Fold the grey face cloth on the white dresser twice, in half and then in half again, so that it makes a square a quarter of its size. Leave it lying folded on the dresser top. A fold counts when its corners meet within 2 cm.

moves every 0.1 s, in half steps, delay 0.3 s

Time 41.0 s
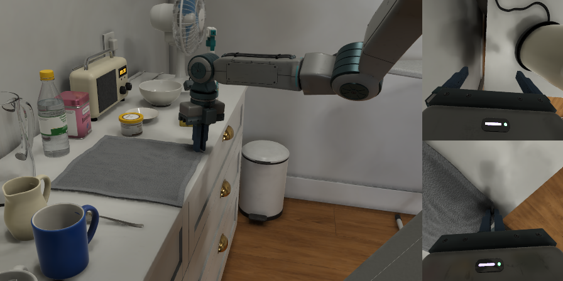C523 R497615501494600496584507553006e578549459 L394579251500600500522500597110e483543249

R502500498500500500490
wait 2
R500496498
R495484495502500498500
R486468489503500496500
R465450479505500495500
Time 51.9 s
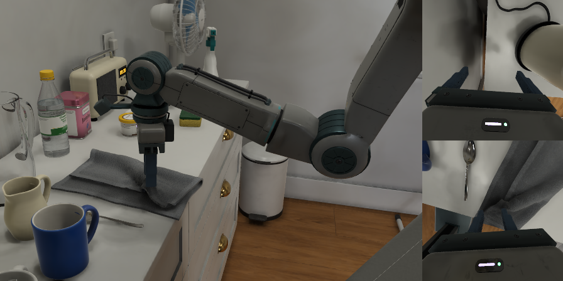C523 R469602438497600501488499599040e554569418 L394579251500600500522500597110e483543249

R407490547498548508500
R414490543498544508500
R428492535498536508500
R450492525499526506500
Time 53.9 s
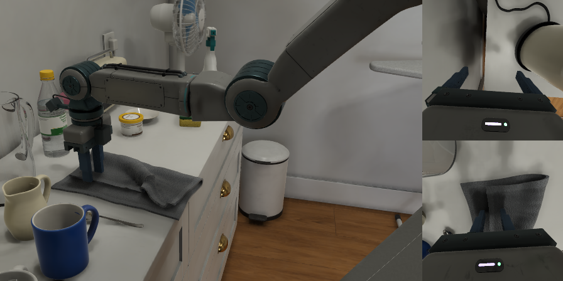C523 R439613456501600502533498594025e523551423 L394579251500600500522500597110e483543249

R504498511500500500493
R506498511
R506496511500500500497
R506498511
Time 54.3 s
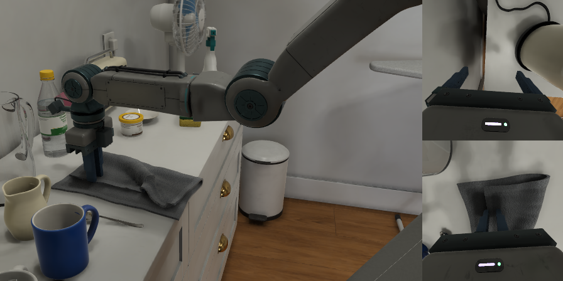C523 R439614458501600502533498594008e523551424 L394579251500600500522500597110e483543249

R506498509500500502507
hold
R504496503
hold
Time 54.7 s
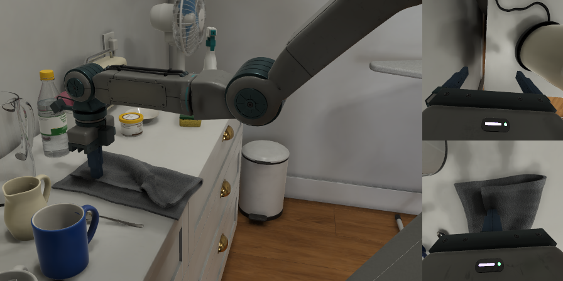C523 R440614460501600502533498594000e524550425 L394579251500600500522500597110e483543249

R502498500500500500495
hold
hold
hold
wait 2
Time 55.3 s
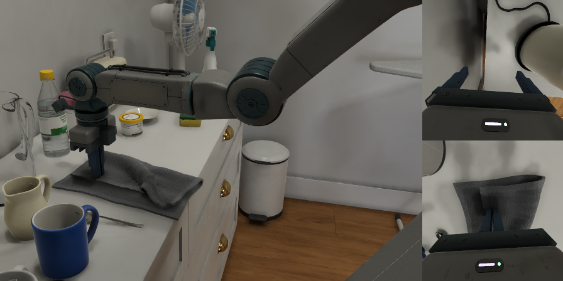C523 R440614460500600502533498594004e524551425 L394579251500600500522500597110e483543249

R502494498
R501482496
R498470491500502500500
R493458484
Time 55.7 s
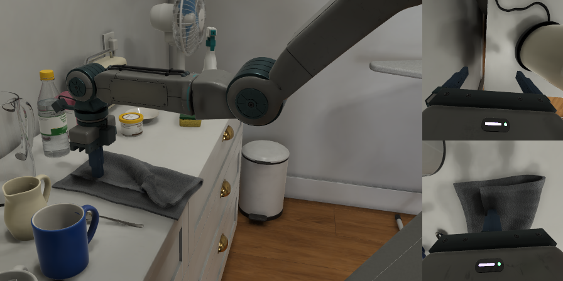C523 R440614460500600502533498594000e524551425 L394579251500600500522500597110e483543249

R486454475500502500500
R479460463498502500500
R472472454498504500500
R471486450
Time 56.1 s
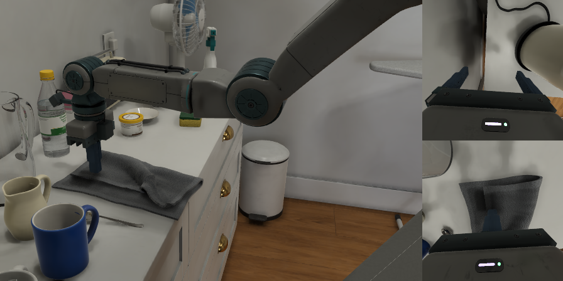C523 R439608458500600502534498594000e524551424 L394579251500600500522500597110e483543249

R473498450500504500500
R478512457500504502500
R482520468500504502500
R488528477
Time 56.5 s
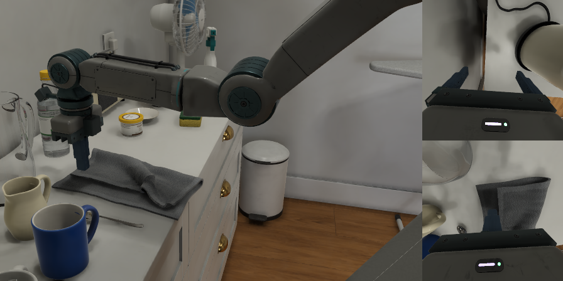C523 R434605450501600501536499593000e519549420 L394579251500600500522500597110e483543249

R491528484
R496520491
hold
hold
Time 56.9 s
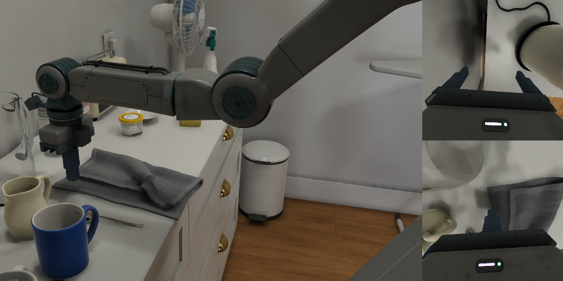C523 R431610445500600501537499593000e517548417 L394579251500600500522500597110e483543249

hold
R513494515500500500534
R525488531500498500500
R540482555500494500500
R552482569500492500500
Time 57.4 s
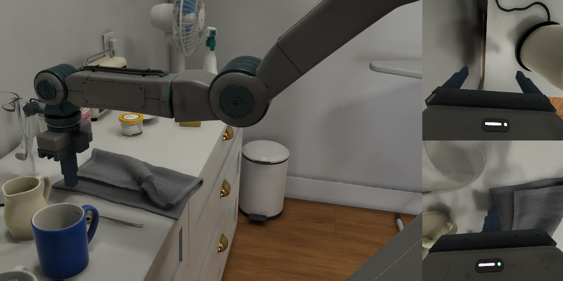C523 R430611445500600501537499593000e517548417 L394579251500600500522500597110e483543249

R547498564
R534520545500496498500
R518528522
R508526510500498500491
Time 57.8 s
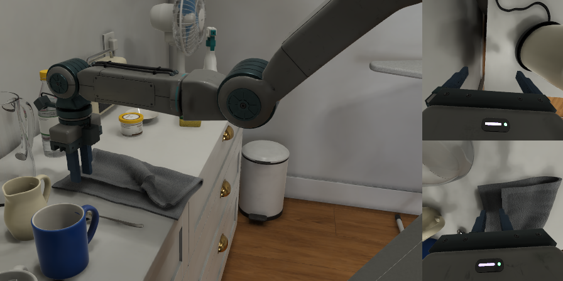C523 R436609453500600501534499594034e523551423 L394579251500600500522500597110e483543249

R503516505
R505506507500500500482
R506500509
R506496511500500500474
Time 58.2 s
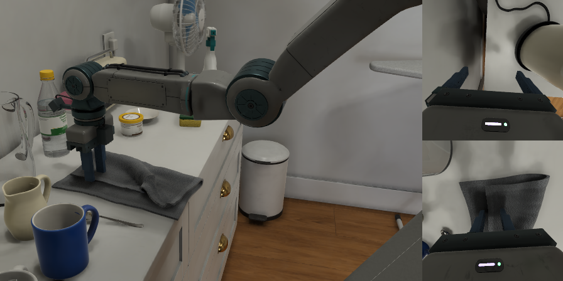C523 R439613458500600501533499594034e524551424 L394579251500600500522500597110e483543249

R506498511
R504498511500500500475
R504498511
R504496509
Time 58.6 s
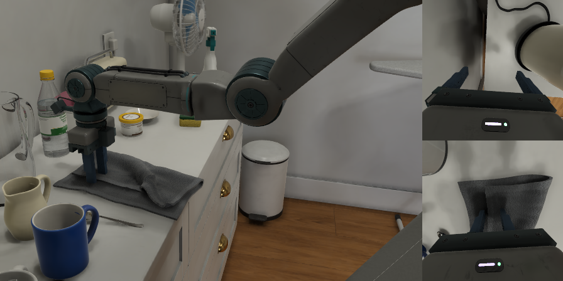C523 R440614460501600501533499594010e524551425 L394579251500600500523500597110e483543249

R505498507
hold
hold
hold
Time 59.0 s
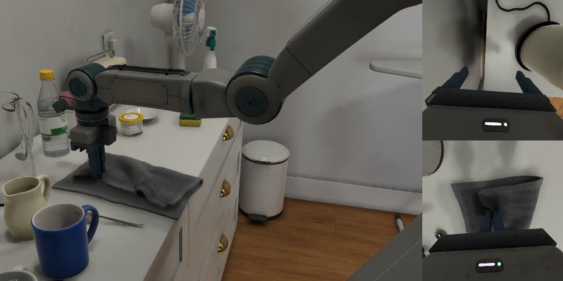C523 R440614461501600501533499594006e524550426 L394579251500600500522500597110e483543249

hold
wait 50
R501484496
R498470491
R491456482
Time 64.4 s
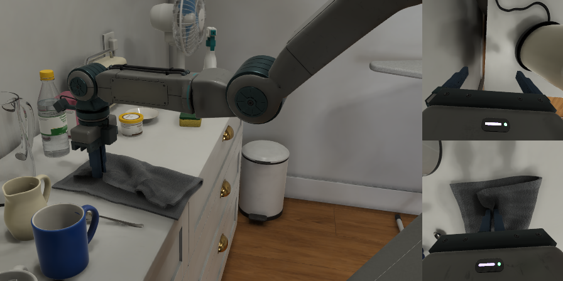C523 R441614461501600501533499594006e524550426 L394579251500600500522500597110e483543249

R487452473500502502500
R479460461500504502500
R475472452
R469486447498504500500
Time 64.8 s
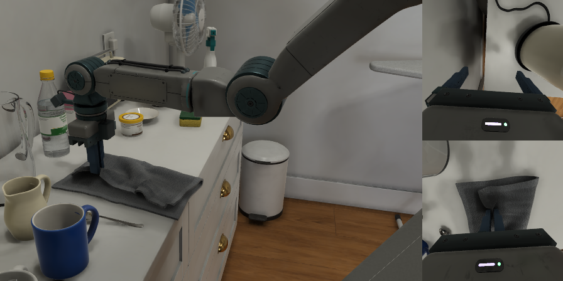C523 R439608459500600501533499594006e524550425 L394579251500600500522500597110e483543249

R471498450498506500500
R476512457
R480522466
R486528475500502502500
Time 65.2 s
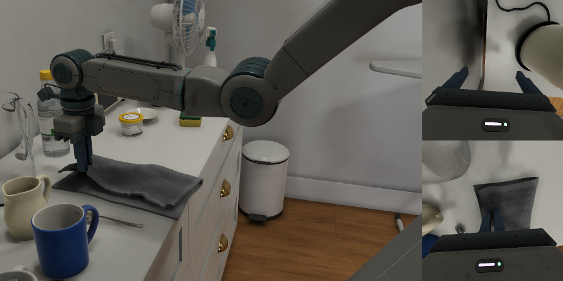C523 R434606451500600500536500593006e520549421 L394579251500600500522500597110e483543249

R491528482
R498520491
hold
hold
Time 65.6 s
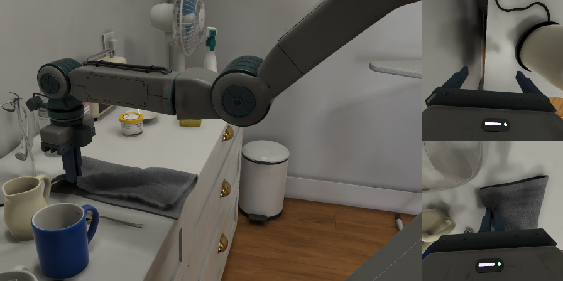C523 R431611446500600500537500593006e517548417 L394579251500600500522500597110e483543249

R502498498
hold
hold
R502498500498500500528
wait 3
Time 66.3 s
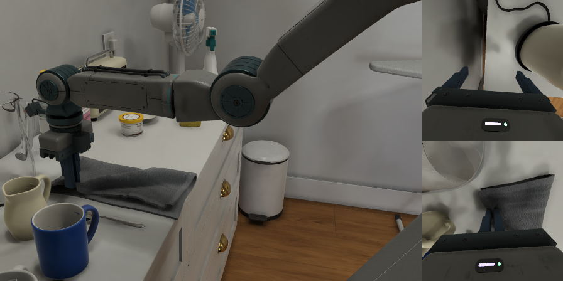C523 R431612445500600500537500593006e517548417 L394579251500600500522500597110e483543249

hold
hold
hold
hold
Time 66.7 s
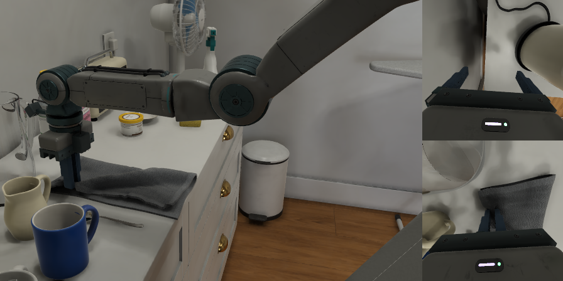C523 R430612445500600499537501593031e516548417 L394579251500600500522500597110e483543249

R504486501
R504470501
R522456494
R552452485502500502500
R586462476501498504500
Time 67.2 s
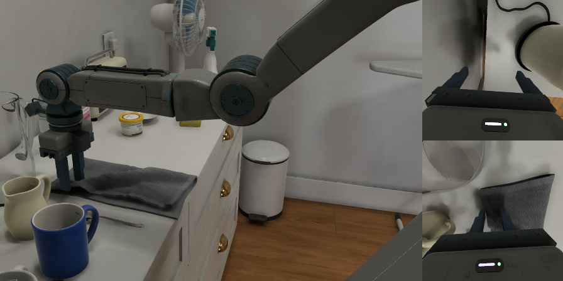C523 R431610445500600499537501593034e517548417 L394579251500600500522500597110e483543249

R614474469501498504500
R627484465501498504500
R633488463501498504500
R632490462501498504500
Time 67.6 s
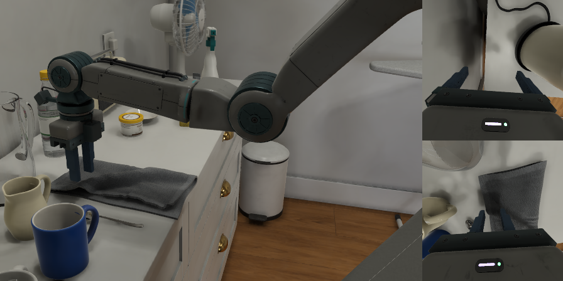C523 R442604442498600500537501593034e529558416 L394579251500600500522500597110e483543249

R630492462501498504500
R616492467499498504500
R594494475
R564494484
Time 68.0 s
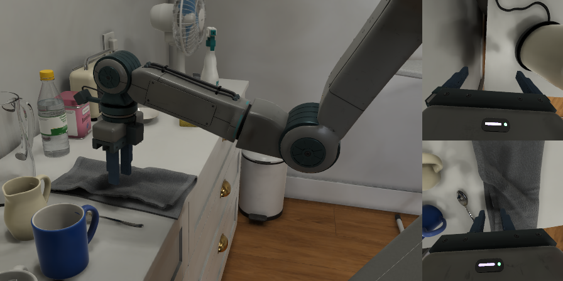C523 R465602434494600501535501594034e551570414 L394579251500600500522500597110e483543249

R534498490500500500500
hold
hold
hold
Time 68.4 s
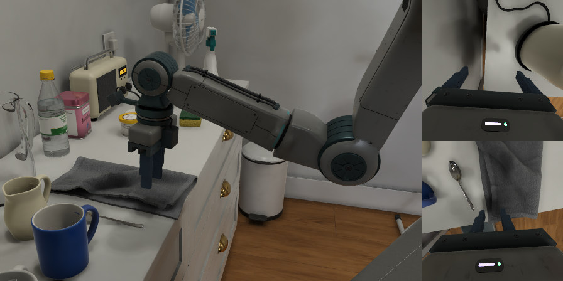C523 R475601431493600501535501594034e564573413 L394579251500600500522500597110e483543249

hold
R501514506499504494500
R498534510500508490500
R496552511500510488500
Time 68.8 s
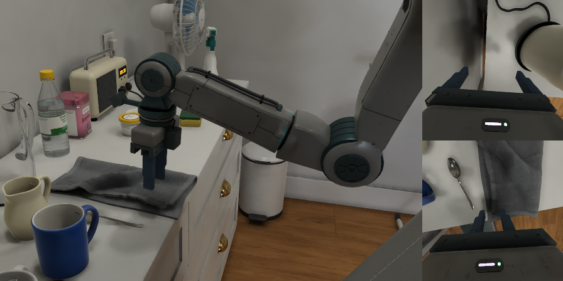C523 R476601431494600501535501594034e564573413 L394579251500600500523500597110e483543249

R496560509500508490500
R499550506
R502536502500502498490
R503518505
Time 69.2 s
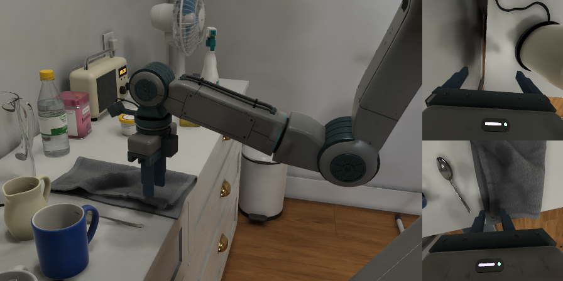C523 R475609433500600501539499592034e561573412 L394579251500600500522500597110e483543249

R507508507500500500481
R506500509
R506498511500500500474
R506498511
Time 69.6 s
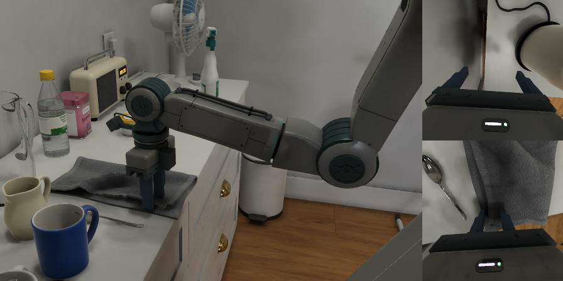C523 R475614433501600501540499592034e562573412 L394579251500600500522500597110e483543249

R506498511500500502472
R506498509
R506498509
hold
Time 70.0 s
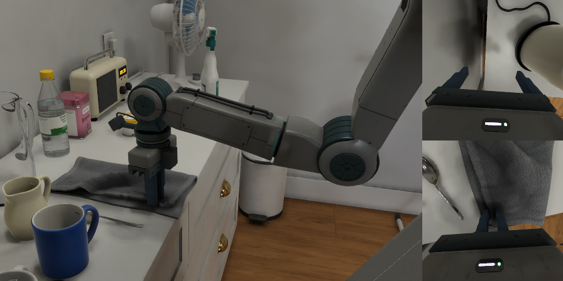C523 R476614435501600501540499592006e562573414 L394579251500600500522500597110e483543249

R503500505
hold
R504500501500500500490
hold
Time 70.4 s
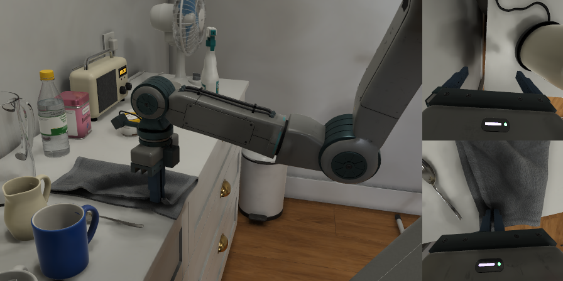C523 R476614436500600501540499592006e563573415 L394579251500600500522500597110e483543249

hold
hold
R502496500
R502484498
R505470495500498500500
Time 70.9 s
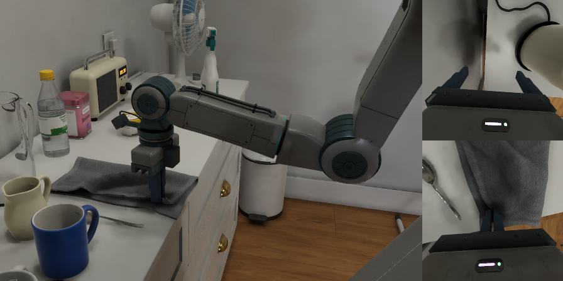C523 R477614436500600501540499592005e564573415 L394579251500600500522500597110e483543249

R515466485500490500500
R523474474498484502500
R524496472498484502500
R518514479498488500500
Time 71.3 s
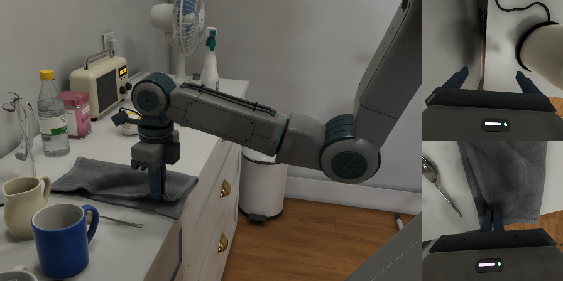C523 R477610435500600501538499592005e564573415 L394579251500600500522500597110e483543249

R510518490
R505512495498496500500
R502504498
hold
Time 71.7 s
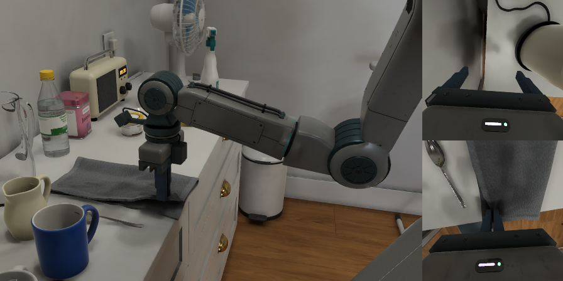C523 R480611432500600500531500595005e567574412 L394579251500600500522500597110e483543249

hold
R502496500500500500528
hold
hold
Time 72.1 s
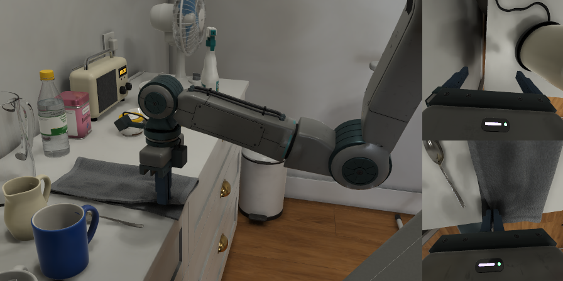C523 R480612431500600499531500595005e567574412 L394579251500600500522500597110e483543249

hold
hold
hold
R502496500
R502480500
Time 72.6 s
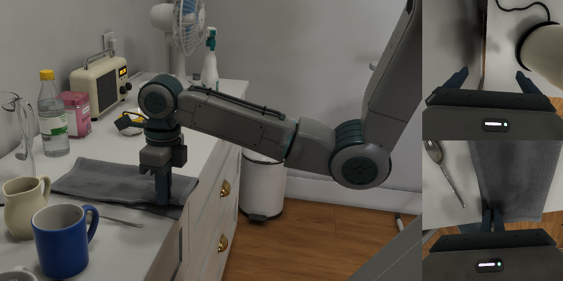C523 R480612431500600500531500595027e567574412 L394579251500600500522500597110e483543249

R502462500500498502500
R507452497502486502500
R511454494501472504512
R514466492501460504500
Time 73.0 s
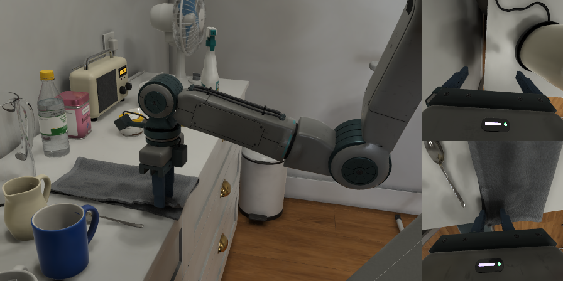C523 R480610431500600499531500595033e567574413 L394579251500600500522500597110e483543249

R514476490501454504500
R514484490503452505500
R514488489503452505500
R514488490503452505500
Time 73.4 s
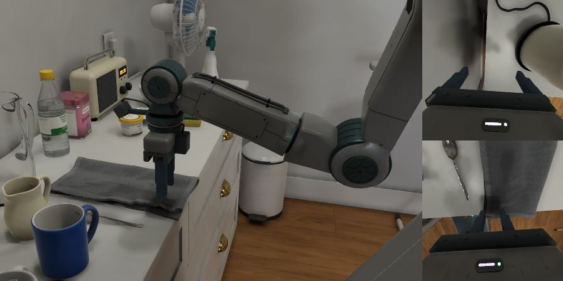C523 R482603430498600500511500599044e568574413 L394579251500600500522500597110e483543249

R514488490503454505500
R514488490503456505500
R512490492503462505500
R509492494502474502500
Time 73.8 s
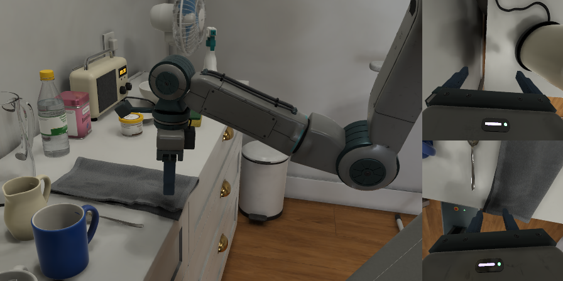C523 R484601428495600501486498599045e571575412 L394579251500600500522500597110e483543249

hold
hold
hold
hold
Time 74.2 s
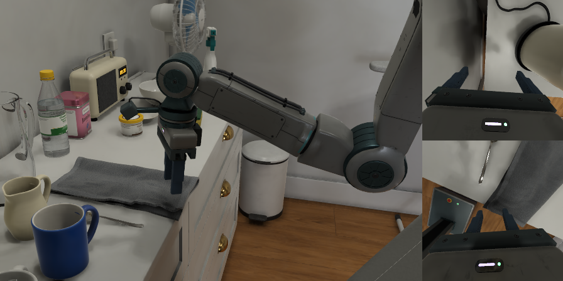C523 R485600427493600501467496594045e573575411 L394579251500600500522500597110e483543249

R498510512508496502500
R492522521514492501500
R488540532522486500500
R485548534525486499500
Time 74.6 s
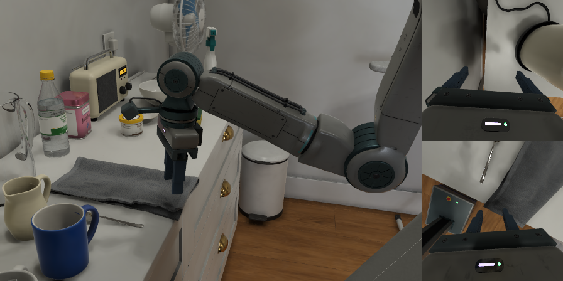C523 R485600427493600502465496594045e573575411 L394579251500600500522500597110e483543249

R492550523520488500500
R499542506
R508528489
R514512478
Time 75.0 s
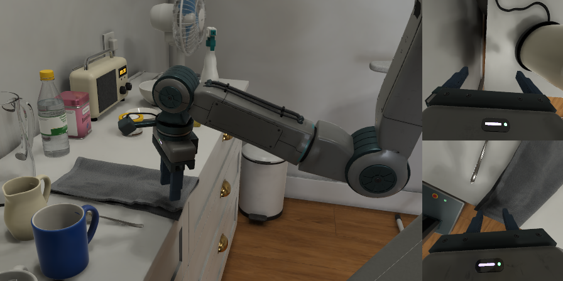C523 R483608432493599514459484590045e573576407 L394579251500600500522500597110e483543249

R515502472
R516498470
R516498470
R515498474
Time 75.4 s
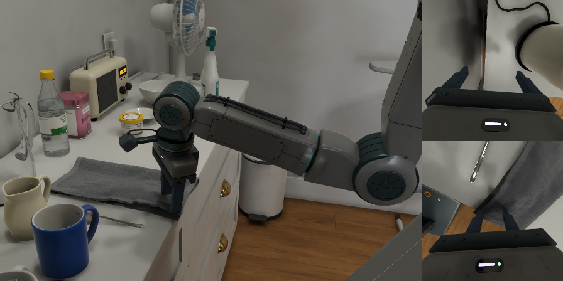C523 R484612430492598516457482589045e575577403 L394579251500600500522500597110e483543249

hold
R508498491
hold
hold
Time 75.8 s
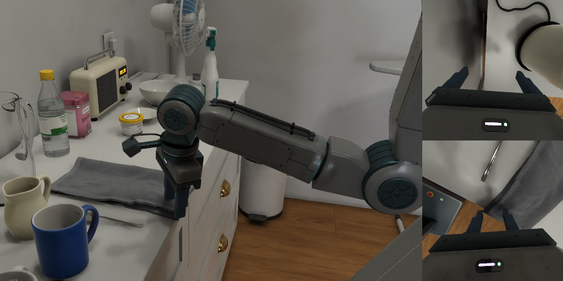C523 R486612425492598516457482589045e577577398 L394579251500600500522500597110e483543249

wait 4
R500498502
hold
hold
hold
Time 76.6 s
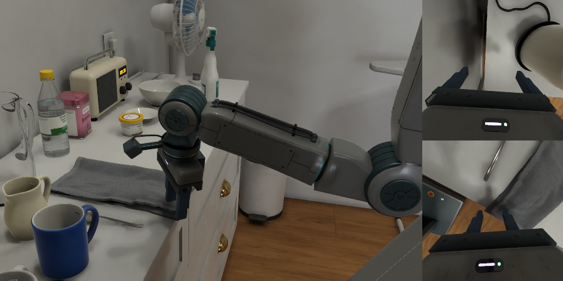C523 R487612425492598516457482589045e577577397 L394579251500600500522500597110e483543249

hold
R502506498
R502512498
R502516498
R502516498500500500487
R502512502
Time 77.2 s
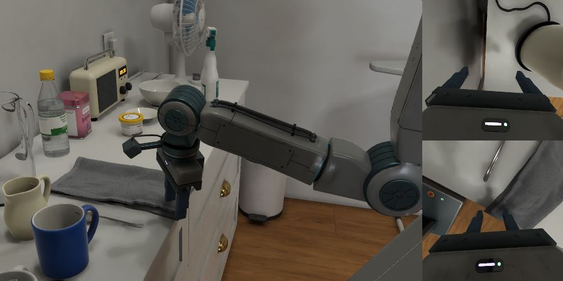C523 R486612425492598516457482589045e577577397 L394579251500600500522500597110e483543249

R498506508500500500476
R495500513
R495498515500500500465
R495498515
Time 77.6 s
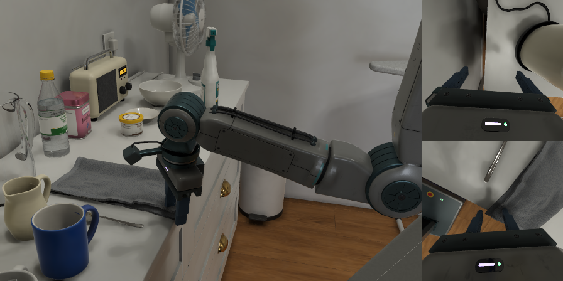C523 R486615425493598516457482589045e577578397 L394579251500600500522500597110e483543249

R495500515498500500497
R495500515
R495500513
hold
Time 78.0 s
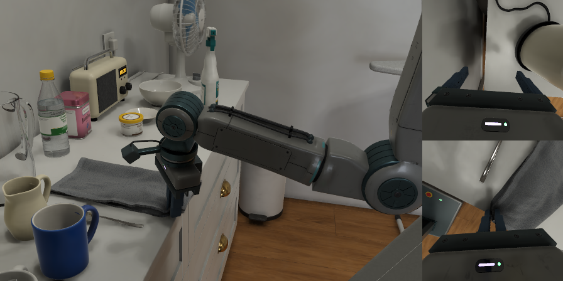C523 R485615427493598516457482589008e576577400 L394579251500600500522500597110e483543249

R499500506500500500497
hold
hold
hold
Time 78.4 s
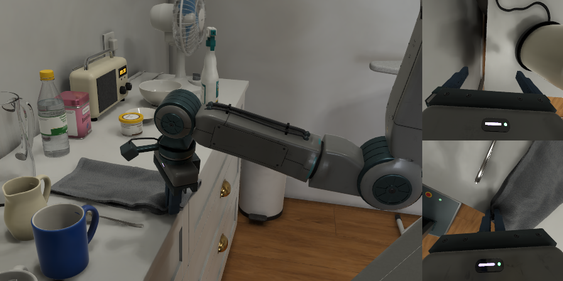C523 R484615429493599515457483589006e575577402 L394579251500600500522500597110e483543249

R502498502
R499484506496500499500
R493466513491500496500
R486446532485500493500
R476434548480498490500
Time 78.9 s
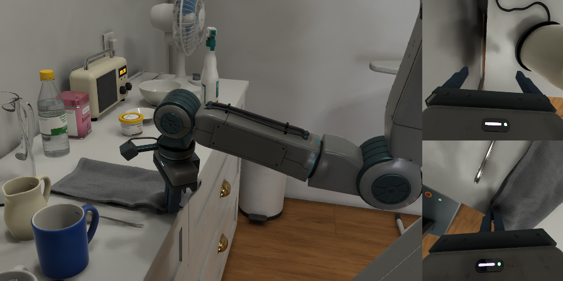C523 R484614429493599514457484589006e575577402 L394579251500600500522500597110e483543249

R468436571480490488500
R462448582483480491500
R457462583489470494500
R457474575494460497500
